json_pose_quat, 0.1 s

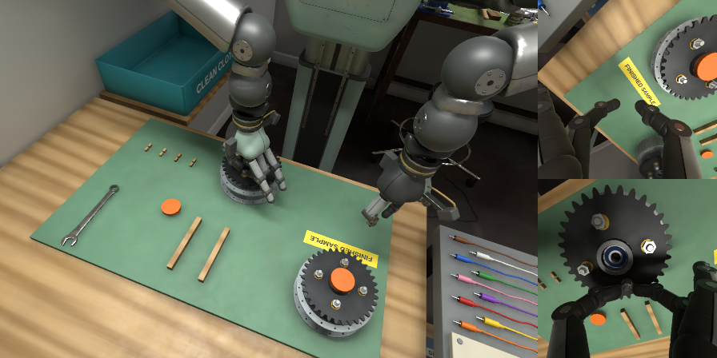R 428 -95 93, 0 0 -100, 31 95 0, 13, tips 0 -17 128, 23 92 137, 0 14 130, -23 94 136. L 463 207 145, -1 0 -100, 76 -65 0, 21, tips 0 20 145, 23 -103 129, 0 -18 146, -23 -101 131. Base. Camera 869 65 626, -64 -15 -76, -34 94 10
{"right": {"position": [0.428, -0.095, 0.093], "rotation": [0.002, -0.159, -0.987, -0.001], "gripper": 0.013, "thumb": [0.000, -0.017, 0.128], "index": [0.023, 0.092, 0.137], "middle": [0.000, 0.014, 0.130], "ring": [-0.023, 0.094, 0.136]}, "left": {"position": [0.463, 0.207, 0.145], "rotation": [0.001, -0.907, -0.421, 0.003], "gripper": 0.021, "thumb": [0.000, 0.020, 0.145], "index": [0.023, -0.103, 0.129], "middle": [0.000, -0.018, 0.146], "ring": [-0.023, -0.101, 0.131]}, "base": [0.000, 0.000, 0.000]}

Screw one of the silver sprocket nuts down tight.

{"right": {"position": [0.428, -0.095, 0.098], "rotation": [0.002, -0.156, -0.988, -0.001], "gripper": 0.015, "index": [0.023, 0.101, 0.130], "middle": [0.000, 0.016, 0.131], "ring": [-0.023, 0.100, 0.131]}, "left": {"position": [0.462, 0.203, 0.144], "rotation": [0.001, -0.905, -0.425, 0.004], "middle": [0.000, -0.018, 0.147], "ring": [-0.023, -0.104, 0.128]}}
